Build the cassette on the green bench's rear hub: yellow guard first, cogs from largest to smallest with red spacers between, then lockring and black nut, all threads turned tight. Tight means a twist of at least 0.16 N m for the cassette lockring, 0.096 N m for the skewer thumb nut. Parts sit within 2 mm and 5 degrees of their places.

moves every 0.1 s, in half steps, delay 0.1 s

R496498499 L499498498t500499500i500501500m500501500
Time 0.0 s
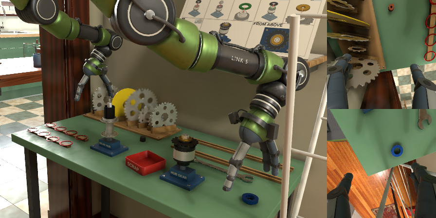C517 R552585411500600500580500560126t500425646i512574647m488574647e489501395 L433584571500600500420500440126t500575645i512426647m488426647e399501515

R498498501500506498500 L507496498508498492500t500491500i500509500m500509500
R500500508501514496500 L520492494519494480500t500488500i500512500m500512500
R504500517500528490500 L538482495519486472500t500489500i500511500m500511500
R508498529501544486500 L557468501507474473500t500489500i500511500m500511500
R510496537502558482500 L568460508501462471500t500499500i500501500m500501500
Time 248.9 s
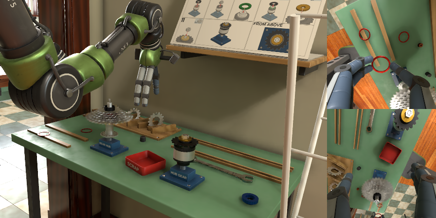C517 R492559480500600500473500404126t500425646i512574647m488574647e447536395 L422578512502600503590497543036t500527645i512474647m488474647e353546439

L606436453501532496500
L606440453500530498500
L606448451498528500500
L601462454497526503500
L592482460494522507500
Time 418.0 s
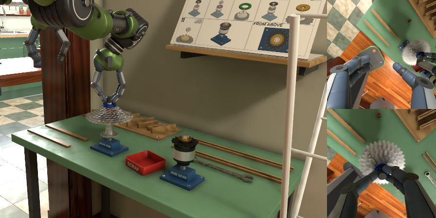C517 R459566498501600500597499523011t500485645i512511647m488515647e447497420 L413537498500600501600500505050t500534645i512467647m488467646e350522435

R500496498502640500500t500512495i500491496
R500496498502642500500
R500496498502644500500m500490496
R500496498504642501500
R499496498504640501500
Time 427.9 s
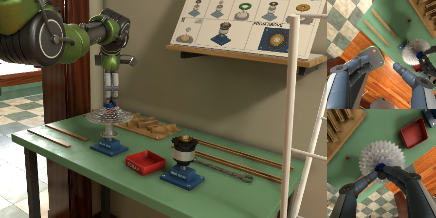C517 R460566498500600499536499407016t500483645i512513645m488520648e438514399 L413537497500600501600500505050t500534645i512467647m488467646e350522435

R497498497500388500500i500503501
R496498499501422502500t500501500i500499499m500498499
R498498500501468502500t500508497i500492497m500494497
R500498500500526500500t500516494i500485495m500488495
R502498500500572500500t500519491i500482493m500484493
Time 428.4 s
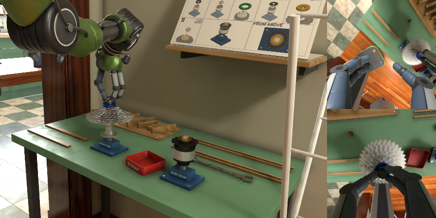C517 R459566498500600500581500441012t500485644i512515646m488513646e443509406 L413537497500600501600500505050t500534645i512467647m488467646e350522435

R502496500500602500500m500484493
R502496500502612500500t500512495i500490496m500488495
R500496500502614500500t500513494i500490496m500487494
R500496498502608499500t500515493i500489496m500484493
R499496498502576499500t500517492i500489495m500481492
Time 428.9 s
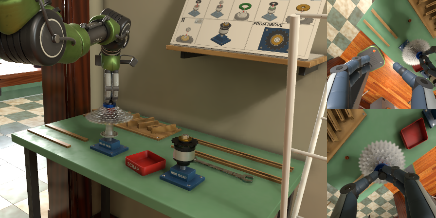C517 R460566498500600499520499402009t500486644i512509645m488515647e439513399 L413537498500600501600500505050t500534645i512467647m488467646e350522435

R496496499502540499500i500492496m500480491
R494496499i500493497m500478491
Rm500477490
hold
hold
Rt500508497i500497499m500488496
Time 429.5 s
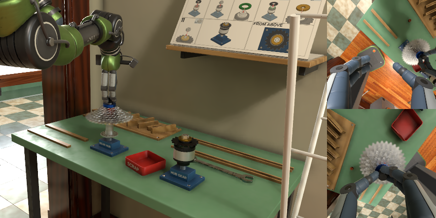C517 R461566498501600500495500400008t500486644i512507645m488517647e436515397 L414537497500600501600500505050t500534645i512467647m488467646e350522435

Rt500499500i500500499m500499500
Rt500498500i500501500m500501500
Rt500497500i500503500m500502500
Rt500497500i500504500m500503500
Rt500495500i500510500m500503499
Rt500496501i500513501
Rt500497501i500514501
R497498495500500500500t500498501i500510501
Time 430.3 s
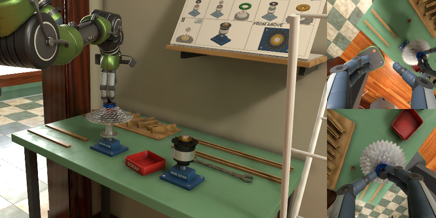C517 R460566498500600500495500400023t500480644i512518646m488521647e436515397 L413537498500600501600500505050t500534645i512467647m488467646e350522435

Ri500502501
R501494496i500498501m500499500
R500486498i500497500
R507474498
R519464496
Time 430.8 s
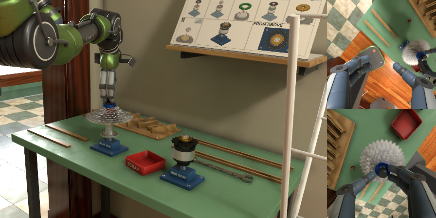C517 R460565498500600500495500400026t500479645i512522647m488521647e436515397 L413537498500600501600500505050t500534645i512467647m488467646e350522435

R543466494t500490501i500508500m500509500
R572480491t500482500i500516500m500517500
R595492488t500484500i500515500
R602496487
R595498488
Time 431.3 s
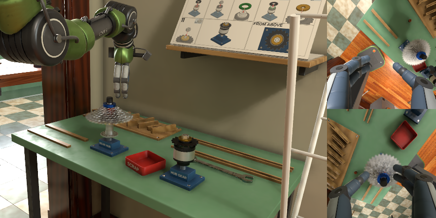C517 R473560497500600500495500400055t500463645i512535647m488535647e440513399 L413537497500600501600500505050t500534645i512467647m488467646e350522435

R578498490m500502500
R559498494
R539498493
R522498495
R509498496
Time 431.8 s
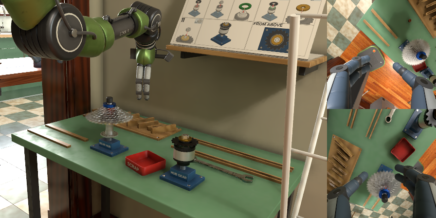C517 R488560496500600500495500400060t500461645i512538647m488538647e447511401 L413537497500600501600500505050t500534645i512467647m488467646e350522435

hold
hold
hold
hold
hold
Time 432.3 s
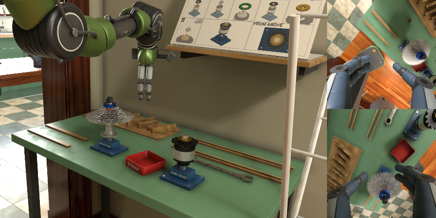C517 R489560496500600500495500400060t500461645i512538647m488538647e448510401 L413537497500600501600500505050t500534645i512467647m488467646e350522435

hold
hold
hold
hold
hold
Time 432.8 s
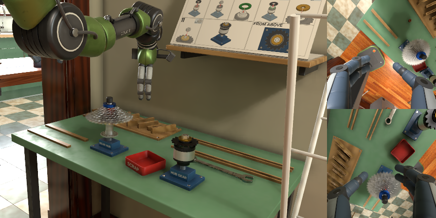C517 R489560496500600500495500400060t500461645i512538647m488538647e448510401 L413537497500600501600500505050t500534645i512467647m488467646e350522435

done
